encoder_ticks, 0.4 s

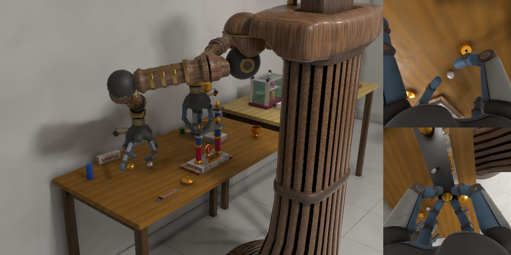R joints 12 87 -103 119 82 -85 -13, 445 75 936, 0 -10 -100, -51 86 -8, 34, tips 0 -27 179, 27 0 178, 0 27 179, -27 0 179. L joints 51 83 -118 102 77 -65 -111, 632 281 788, 0 0 -100, 97 24 -1, 49, tips 0 34 165, 146 0 158, 0 -34 164, -145 0 159. Torso joints 353. Base. Camera -878 1619 1713, 62 -70 -36, -75 -66 -1
2190,3036,875,3404,2981,1076,1903,34,0,-27,179,27,0,178,0,27,179,-27,0,179,2628,2997,708,3208,2921,1313,788,49,0,34,165,146,0,158,0,-34,164,-145,0,159,353,0,0,2048

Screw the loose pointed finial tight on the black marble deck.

2184,3056,859,3403,2993,1099,1393,34,0,-26,179,27,0,178,0,27,179,-27,0,179,2628,2997,708,3208,2920,1313,788,49,0,34,164,146,0,157,0,-35,164,-147,0,157,354,0,0,2048
